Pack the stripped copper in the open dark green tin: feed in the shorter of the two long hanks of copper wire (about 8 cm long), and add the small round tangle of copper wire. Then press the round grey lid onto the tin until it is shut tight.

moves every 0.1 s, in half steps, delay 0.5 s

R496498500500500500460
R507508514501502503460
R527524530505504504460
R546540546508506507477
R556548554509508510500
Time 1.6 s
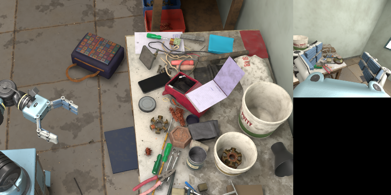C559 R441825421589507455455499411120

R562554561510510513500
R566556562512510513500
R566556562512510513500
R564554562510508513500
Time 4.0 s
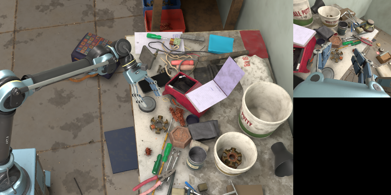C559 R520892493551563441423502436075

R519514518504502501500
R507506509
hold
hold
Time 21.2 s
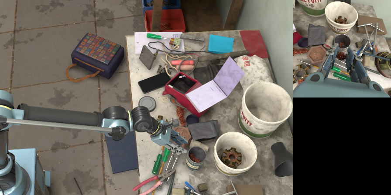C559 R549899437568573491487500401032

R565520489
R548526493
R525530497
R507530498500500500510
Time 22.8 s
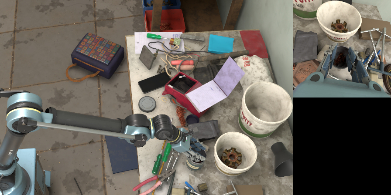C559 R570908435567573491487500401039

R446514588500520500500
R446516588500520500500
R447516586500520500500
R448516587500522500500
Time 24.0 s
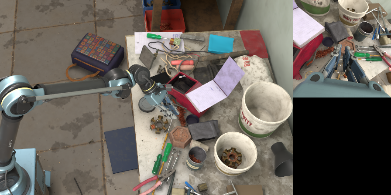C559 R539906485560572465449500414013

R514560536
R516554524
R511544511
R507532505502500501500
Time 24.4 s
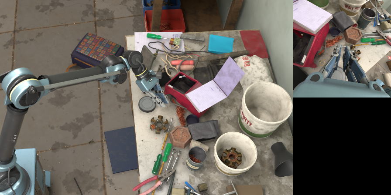C559 R530913502555571457438501421013

R502516501
R500504500
hold
hold
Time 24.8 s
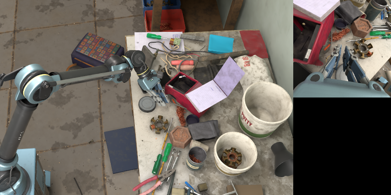C559 R533925508554572456437500422013

R498500499
R501504498
R506504500
R514500503
R517498507
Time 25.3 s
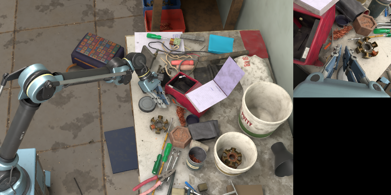C559 R534928508554572457437500422013

R516498508
R513496511
R510496513
R505498509
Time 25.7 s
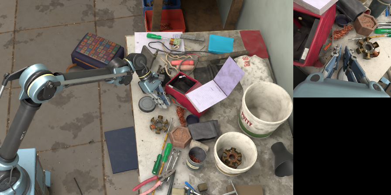C559 R536929508554572457437500422013

hold
hold
R497496501
R496492500
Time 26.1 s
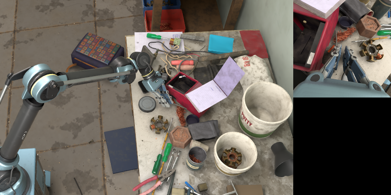C559 R539929511554572457437500422013

R491474494
R484456487500498500540
R463450490500490500540
R441452496500482500540
R426462503500474500540
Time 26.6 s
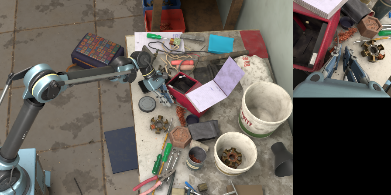C559 R539929511554572457437500422013

R421472505502470501540
R424478507502472501540
R435480507499476502524
R450486506499482502500
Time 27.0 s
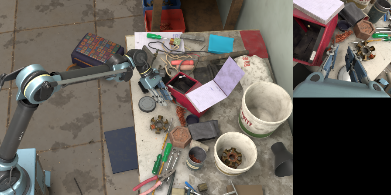C559 R532920509557572460443500418054

R465490506502488501500
R482494502502494501500
R494496500500498500500
hold
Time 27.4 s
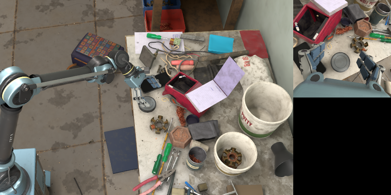C559 R517915510563573473461500408112

hold
R508520497500500500490
R517544494
R523556492
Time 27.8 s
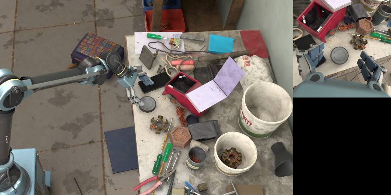C559 R512914511565573477466500406112

R517552494
R510546496
R505536498
R500518500
hold
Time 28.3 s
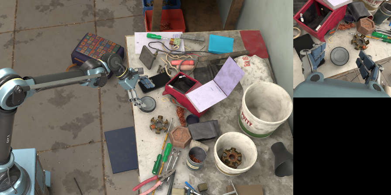C559 R515920510565573477467500406102

R498498499
R498498499500500500460
R498498499500500500460
R497496501500500500461
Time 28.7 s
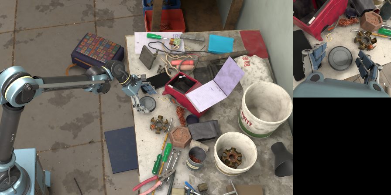C559 R517930509565573477467500406102

hold
hold
hold
R504470489
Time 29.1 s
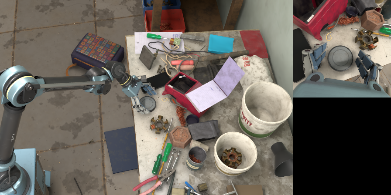C559 R517930509565573477467500406090

R510442476
R515422461500498500500
R522418449
R530432430501496498500
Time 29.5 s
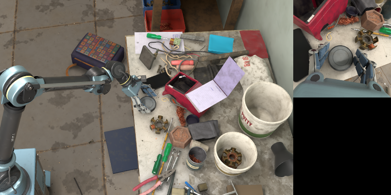C559 R517930509565573477467500406087

R537452418501494498500
R540468408499494497500
R544478405498494499500
R542484405498494499500
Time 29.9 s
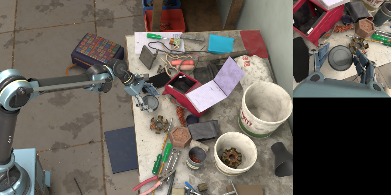C559 R521916501564573478467500406087

R542484405501494498500
R542484405501494498500
R542484405498494499500
R544484405498494499500
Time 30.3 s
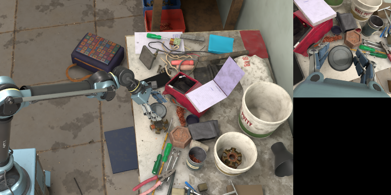C559 R530908483565573481472500404087

R544482405500494500500
R540484410501494498500
R533486421499494497500
R526488439498496499500
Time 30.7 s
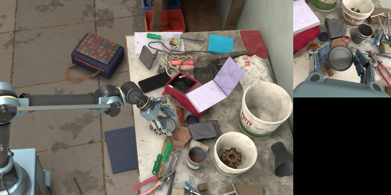C559 R540906462566573484477500403087

R518490460
R508494480
hold
R498498499
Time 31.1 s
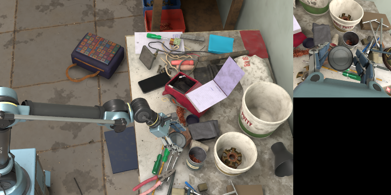C559 R549903443567573488482501402087

hold
R498496499500498500500
hold
hold
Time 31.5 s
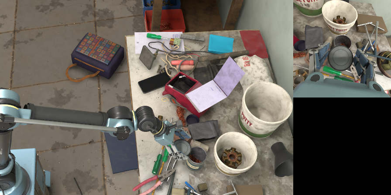C559 R552902438567573488482500402087

R513498499498500488500
R530498495496500477500
R544498492495500470500
R547498491494500467500
R542502493495500470500
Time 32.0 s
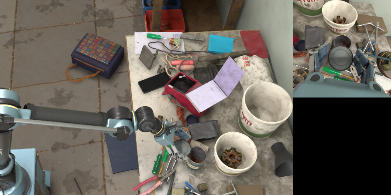C559 R552902438567573488483500401087

R530504495496500477500
R520512497497500486500
R512518498
R508514497
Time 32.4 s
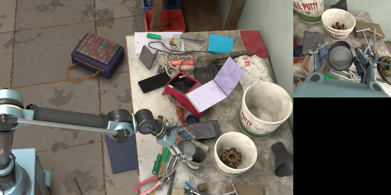C559 R560902436578561487483500401087

R508502497
R510498497500500504500
R512500498501502509500
R512500498504502517500
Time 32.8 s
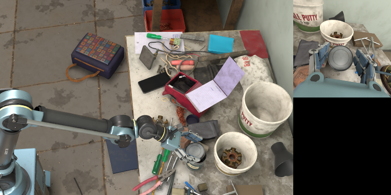C559 R566904436586548485483500401087

R512502498505500521500
R510500497505500521500
R508502497505500519500
R507502498504500517500
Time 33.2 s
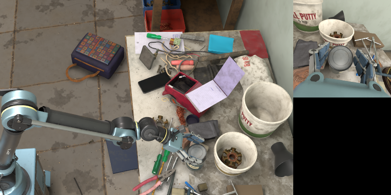C559 R568906435585550485483500401087

R507502498502500516500
R507502498501500513500
R505502498502500512500
R503500499502500507500
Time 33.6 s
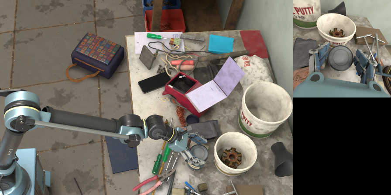C559 R571907435577563486482500402087

hold
hold
R498504499
R500510500
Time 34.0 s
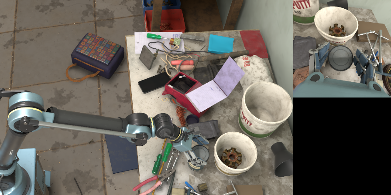C559 R573908434569571487482500402087

R500510500
R500510500
R502514501
R503514499
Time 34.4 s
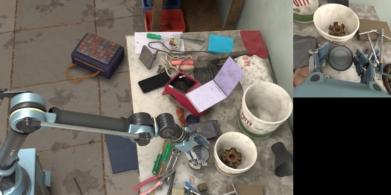C559 R573909434567573488482500402087

hold
hold
hold
R500504500502500501513
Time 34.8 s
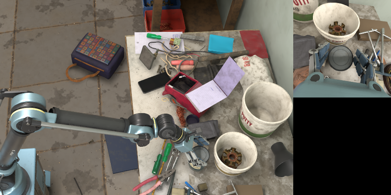C559 R573910434568572488483500401087

R497498501
R497494501
R497484501
R503472499
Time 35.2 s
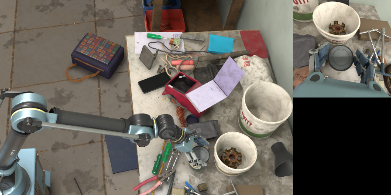C559 R573911434568573488483500402087

R503462499500500500460
R494468500500500500460
R487478501500500500460
R488490502501500498460
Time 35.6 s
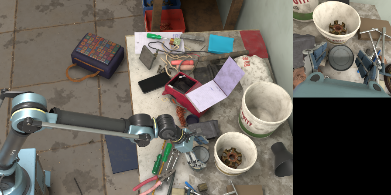C559 R573910434567573488483500402100

R496496500499500497480
R498504499
R498508499500500500500
R498506499
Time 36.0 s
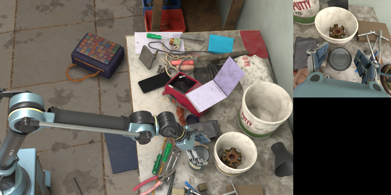C559 R573904434567573488483500402069

hold
hold
R500504500
R502512501
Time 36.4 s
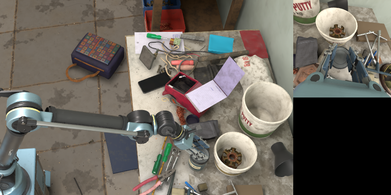C559 R572905434568573488483500402039

R502518501
R503522499
R503524499
R504526500
R504528500
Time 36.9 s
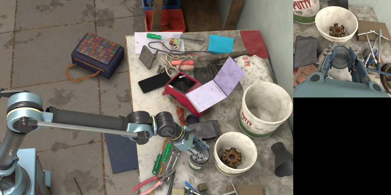C559 R572905434568573488483500402039

hold
hold
R502504501500500504500
R500484500502500507540
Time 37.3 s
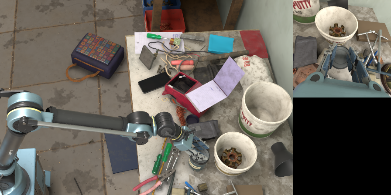C559 R572906434568572488483500401040

R498482499500500504540
R496486499500500500540
R497494501500500500538
hold
hold
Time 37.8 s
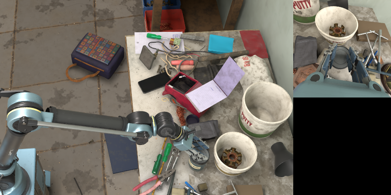C559 R572906434567573488483500401040

hold
R498496499
hold
R503508499
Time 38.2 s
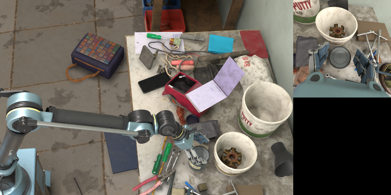C559 R572904434566574488483500401102

R505524498
R504530500
R500524500
R497512501
hold
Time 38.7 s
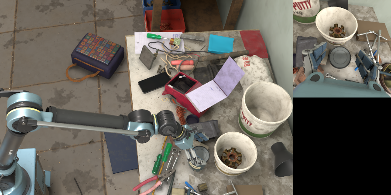C559 R572904434566574488483500401102

hold
R498496499500500500460
R498498499500500500460
R498498499500500500460
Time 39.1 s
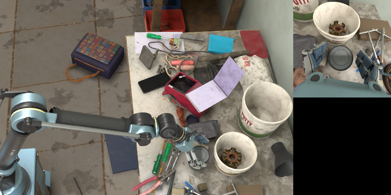C559 R573910434566574488483500401102

R500496500500500500471
hold
hold
hold
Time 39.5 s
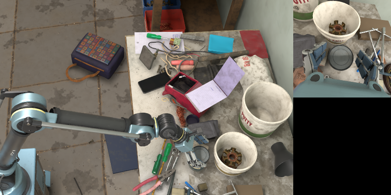C559 R573910434566574488483500401087

hold
R497494501
R497490501
R497486501
R498488499
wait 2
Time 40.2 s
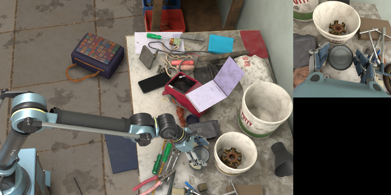C559 R573910434566574488483500401086

hold
R497502501
R497508501
R500506500
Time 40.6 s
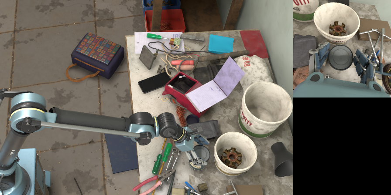C559 R573908434566574488483500401086

R500502500501500498519
R498498499
R498498499500500500500
R498496499
hold
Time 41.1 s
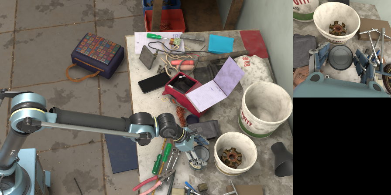C559 R573910435566574488483500401086

hold
hold
R486470503500500500506
R469442507
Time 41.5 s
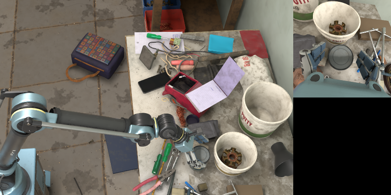C559 R573910434566574488483500401106

R442428510
R426432514
R419434515
R423442515
R440456511
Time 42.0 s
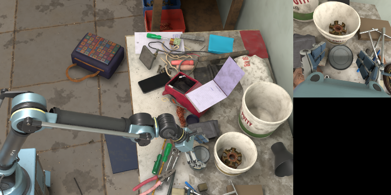C559 R571906435566574488483500401109

R458470509
R479482505
R491492501
hold
